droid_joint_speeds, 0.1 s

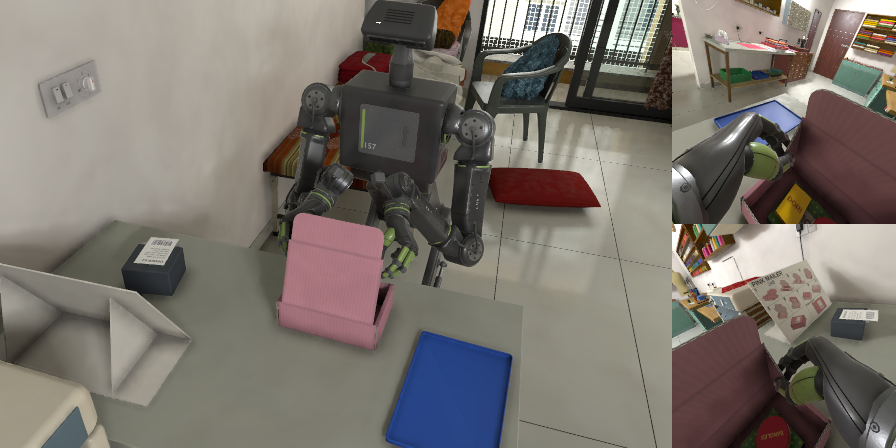R joints 22 2 -38 124 -32 -97 100, 503 -70 938, 69 37 -62, 51 -86 6, 2, tips 18 42 122, 24 63 126, 6 56 125, -10 43 56, -22 42 51. L joints 21 9 -36 130 -32 -102 101, 485 125 939, 71 -29 -64, -43 -90 -8, 3, tips 20 -42 123, 23 -65 127, 6 -55 123, -10 -43 56, -22 -42 51. Torso joints 366. Base. Camera 1437 395 1703, -78 -31 -55, -39 92 3

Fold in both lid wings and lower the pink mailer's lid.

[0.00, 0.00, 0.00, 0.00, 0.00, 0.00, 0.00, 1.00, 0.000, 0.000, 0.000, 0.000, 0.000, 0.000, 0.000, 0.000, 0.000, 0.000, 0.000, 0.000, 0.000, 0.000, 0.000, 0.00, 0.00, 0.00, 0.00, 0.00, 0.00, 0.00, 1.00, 0.000, 0.000, 0.000, 0.000, 0.000, 0.000, 0.000, 0.000, 0.000, 0.000, 0.000, 0.000, 0.000, 0.000, 0.000, 0.000, 0.000, 0.000, 0.00]
